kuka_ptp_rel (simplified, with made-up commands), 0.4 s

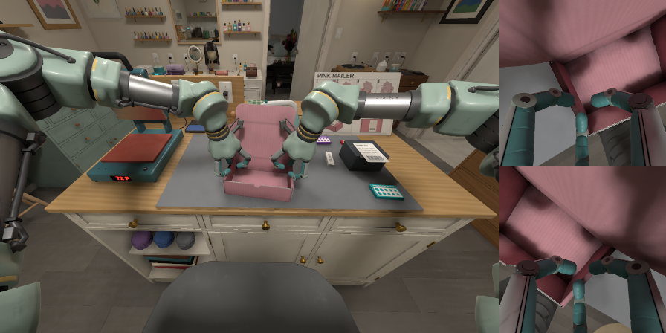R joints 112 34 -106 105 -104 82 -45, 515 -114 944, 19 16 -97, 3 -99 -16, 25, tips 0 -19 133, 16 9 132, -23 6 134. L joints 120 23 -120 102 -91 67 -40, 520 65 943, 20 -17 -97, -5 -99 16, 27, tips 0 22 133, 19 -11 133, -17 -12 132. Torso joints 265. Base. Head 1 41. Camera 103 2 1310, 76 1 -65, 2 -100 0

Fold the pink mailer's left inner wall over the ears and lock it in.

R: PTP_REL {A1 -0.02, A2 -0.08, A3 0.01, A4 -0.18, A5 0.06, A6 0.01, A7 -0.11}
R: GRIP(29.2)
R: SET_middle({middle_x 8.8, middle_y 4.5, middle_z -1.4})
L: PTP_REL {A1 -0.05, A2 -0.01, A3 -0.05, A4 0.01, A5 -0.12, A6 -0.06, A7 0.31}
L: GRIP(41.0)
L: SET_middle({middle_x -1.4, middle_y 1.7, middle_z 0.3})
